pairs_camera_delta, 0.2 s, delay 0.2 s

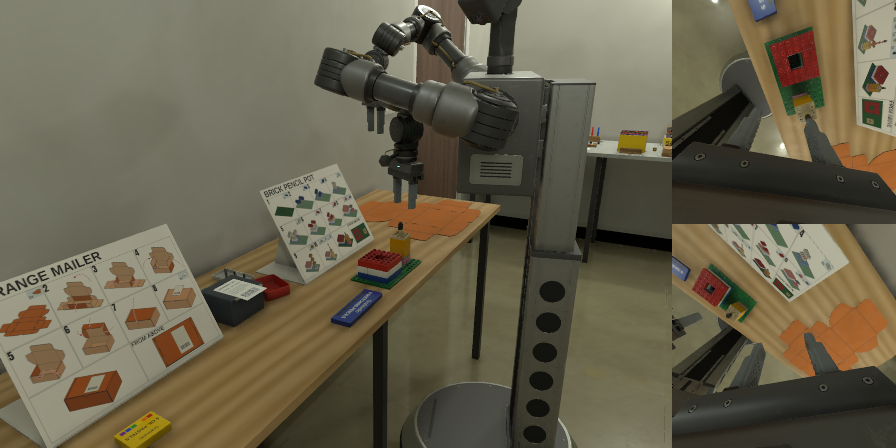R 130 -311 1635, 3 95 32, -39 -29 87, 55. L 198 -64 1443, 2 95 33, -46 -28 84, 60. Base. Camera 633, -3 -95 -32

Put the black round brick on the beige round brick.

R: position x=+0 y=+0 z=+1 | L: position x=+1 y=+7 z=-26 rotation rx=-0.4 ry=+0.1 rz=-0.1
